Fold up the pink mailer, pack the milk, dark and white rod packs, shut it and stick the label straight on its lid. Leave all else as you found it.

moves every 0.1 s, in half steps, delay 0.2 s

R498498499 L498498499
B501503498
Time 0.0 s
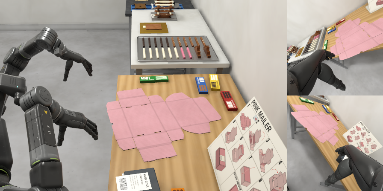C532 R441673455500600500589500545096t515488623i521606624m504606625r487607622l472604602e438662377 L424668558500600500411500455096t515512623i521394624m504394625r487393622l472396602e345660585

B504509493
B509519486
B513529479
B517538473
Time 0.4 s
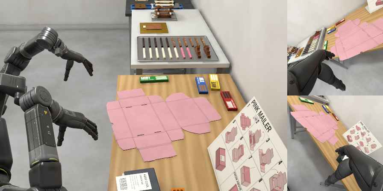C532 R441673456500600500590500543096t515488623i521606624m504606625r487607622l472604602e436662379 L426668559500600500410500457096t515512623i521394624m504394625r487393622l472396602e348660588

B521546467
B525552463
B527556459
B530561455
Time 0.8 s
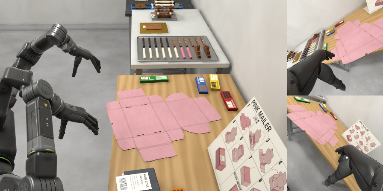C532 R441673466500600500594500535096t515488623i521606624m504606625r487607622l472604602e429662389 L435668570500600500406500465096t515512623i521394624m504394625r487393622l472396602e360661606

B530562453
B530563453
B530562454
B529561456
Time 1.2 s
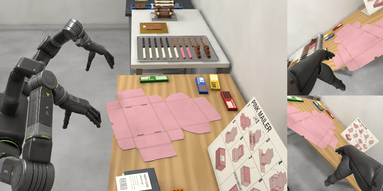C532 R442673481500600500598500520096t515488623i521606624m504606625r487607622l472604602e420662404 L452668585499600500402499480096t515512623i521394624m504394625r487393622l472396602e380660628

B527557459
B525552462
B522545467
B517537473
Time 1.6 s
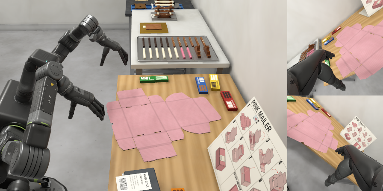C532 R444673492500600500599500510096t515488623i521606624m504606625r487607622l472604602e413662420 L465669594499600500400499490096t515512623i521394624m504394625r487393622l472396602e401660647

B513528479
B508519486
B504509493
hold
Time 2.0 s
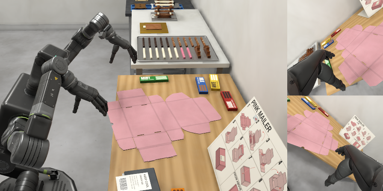C532 R446673498500600500600500504096t515488623i521606624m504606625r487607622l472604602e410662428 L474668598499600500400499497096t515512623i521394624m504394625r487393622l472396602e413660655

hold
hold
hold
hold
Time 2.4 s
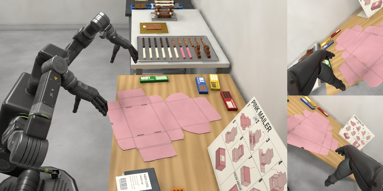C532 R446673497500600500600500503096t515488623i521606624m504606625r487607622l472604602e410662428 L474668597500600500400500497096t515512623i521394624m504394625r487393622l472396602e414660655

hold
hold
hold
R496490500 L496490500
R493478501e513494505 L493476501501500498500e512498495
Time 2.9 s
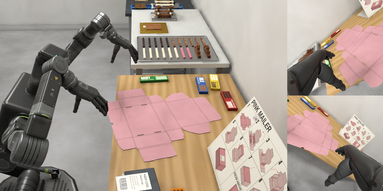C532 R446673497500600500600500503096t515488623i521606624m504606625r487607622l472604602e410662428 L474668598500600500400500497096t515512623i521394624m504394625r487393622l472396602e414660655

R491460500499500497500e517482507 L491458500e515490492
R491446500e511468508 L489444499499500497500e513476489
R493440501e508462511 L491438500e510470485
R496444500500500500500e506464510 L496442500e507468483
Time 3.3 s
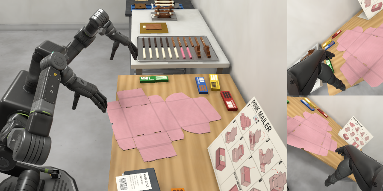C532 R445666497501600500600499503096t515488623i521606624m504606625r487607622l472604602e412658429 L473661598501600500400501497096t515512623i521394624m504394625r487393622l472396602e416658654

R500448500e502464508 L500450500e503466486
R500454500e495462504 L500456500e497464489
R497458501e494464503 L497456501e496464491
R497460501e494466503 L497460501e496466491
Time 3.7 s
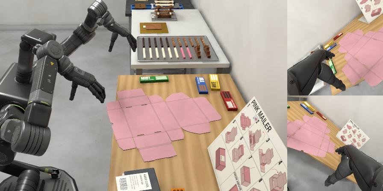C532 R445656497501600500600499503096t515488623i521606624m504606625r487607622l472604602e412650431 L472651598501600500400501497096t515512623i521394624m504394625r487393622l472396602e416651651

R500460500e494468503 L500460500e498466492
R500458500e495466504 L501460498e497468489
R500456500e497464505 L500454500e498466487
R500454500e494462506 L500454500e496464486
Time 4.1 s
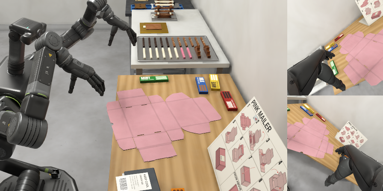C532 R445648497501600500600499503096t515488623i521606624m504606625r487607622l472604602e411643432 L472643598501600500400501497096t515512623i521394624m504394625r487393622l472396602e415644650

R500460500e495468504 L502460501e497468489
R502460501e498468508 L502462501e499470488
R504460502e502470510 L504462502e501472485
R504464502501500503500e501474507 L503468499501500503500e501476485
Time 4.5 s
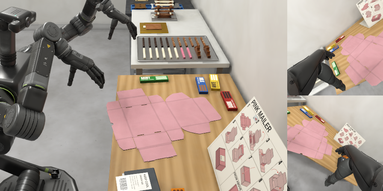C532 R445640497501600500600499503096t515488623i521606624m504606625r487607622l472604602e410637433 L473635598501600500400501497096t515512623i521394624m504394625r487393622l472396602e414637647

R502478501e505488507 L503482499e506490485
R503494499e508502506 L502494501e508504489
Re507508504 L502500501
hold
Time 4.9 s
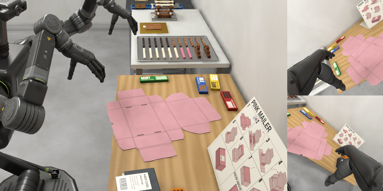C532 R446636498499600500600501503096t515488623i521606624m504606625r487607622l472604602e411634434 L474631598499600500400499497096t515512623i521394624m504394625r487393622l472396602e415635645

hold
hold
hold
Rm500497500
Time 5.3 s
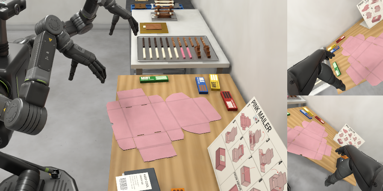C532 R447636497500600500600500503096t515488623i521606624m504606625r487607622l472604602e411634434 L474632598499600500400499497096t515512623i521394624m504394625r487393622l472396602e416635644

Ri498500500m500480498r500487501l500497502
Ri496500500m501453483r500460494l502476507
Ri495500500m502444459r502439468l506444494
Rm502460454r503449451l507439465
